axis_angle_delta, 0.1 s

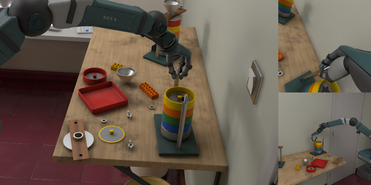R 612 497 195, 0 0 -100, 75 66 0, 5, tips 13 37 123, 22 56 125, 3 59 126. Base. Camera 654 -562 815, -13 82 -55, 98 19 5

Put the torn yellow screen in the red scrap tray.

position: -0.3 0.0 -0.1; rotation: -0.68 0.73 -0.03 0.2; gripper: 0.0; thumb: 0.6 1.6 -0.6; index: -0.2 -1.4 -0.6; middle: 0.2 -1.6 -0.8
base: 0.0 0.0 0.0
